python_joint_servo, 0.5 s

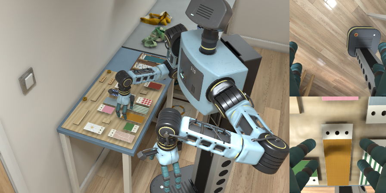R joints -16 20 -3 123 18 -105 145, 320 -267 50, -1 -1 -100, -66 -75 1, 62, tips 19 -39 131, 19 39 131, -19 39 131, -19 -40 131. L joints 151 79 -131 113 107 -105 122, 384 371 396, 0 0 -100, 0 -100 0, 112, tips 19 66 131, 19 -66 131, -19 -66 131, -19 66 131. Torso joints 789. Base. Camera 676 936 1288, -27 -69 -67, -94 35 2
right.servo_j([-0.285, 0.344, -0.049, 2.150, 0.321, -1.826, 2.527])
right.gripper.move(0.062)
right.move_thumb(0.019, -0.039, 0.131)
right.move_index(0.019, 0.039, 0.131)
right.move_middle(-0.019, 0.039, 0.131)
right.move_ring(-0.019, -0.040, 0.131)
left.servo_j([2.643, 1.385, -2.278, 1.971, 1.870, -1.829, 2.129])
left.gripper.move(0.112)
left.move_thumb(0.019, 0.066, 0.131)
left.move_index(0.019, -0.066, 0.131)
left.move_middle(-0.019, -0.066, 0.131)
left.move_ring(-0.019, 0.066, 0.131)
torso.move(0.789)
base.move(0.000, 0.000, 0.000)

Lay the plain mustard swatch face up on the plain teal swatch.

right.servo_j([-0.292, 0.343, -0.043, 2.147, 0.325, -1.811, 2.521])
left.servo_j([2.643, 1.384, -2.278, 1.970, 1.870, -1.828, 2.129])
